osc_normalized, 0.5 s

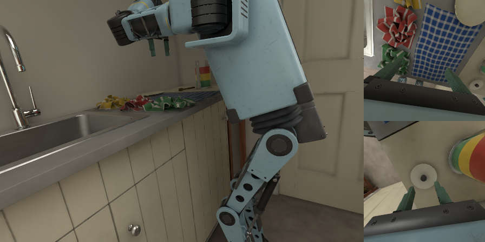R 250 -504 1021, -2 1 -100, 98 -20 -2, 50. L 429 -56 1149, 0 0 -100, 0 -100 0, 110. Base. Camera -163 771 1064, 51 -82 -26, -86 -50 -12

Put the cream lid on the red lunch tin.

[-0.036, -0.005, -0.261, 0.000, 0.000, 0.000, 0.09, 0.000, 0.000, 0.000, 0.000, 0.000, 0.000, -1.00, 0.000, 0.000, 0.000]
